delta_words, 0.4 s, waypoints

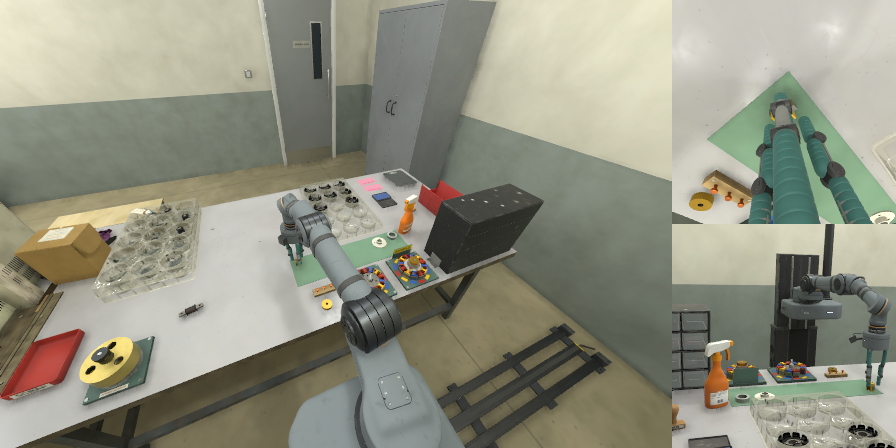R -177 782 691, 0 100 0, -42 0 91, 36. Base. Camera 821, 0 64 77, 100 0 0

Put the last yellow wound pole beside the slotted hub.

R up 1 tipaway 1 cw 1 close 36 B500499500
